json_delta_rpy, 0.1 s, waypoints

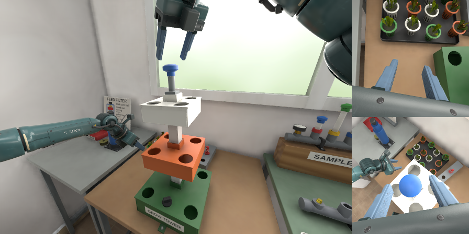R 514 10 549, 51 26 -82, 50 -87 4, 68. L 644 182 158, 45 -37 -81, -63 -77 0, 46. Base. Head 0 20. Camera 122 0 502, 94 0 -34, 0 -100 0

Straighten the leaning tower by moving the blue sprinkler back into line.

{"right": {"position": {"x": 3.2, "y": 4.6, "z": -29.0}, "rotation": {"roll": -0.1, "pitch": 0.0, "yaw": 0.1}}, "left": {"position": {"x": 0.5, "y": -0.2, "z": 0.2}, "rotation": {"roll": -0.1, "pitch": -0.1, "yaw": -0.3}}, "base": {"forward": -0.1, "left": -0.4, "turn_left": 0.0}, "head": {"pan": 0.0, "tilt": 1.0}}
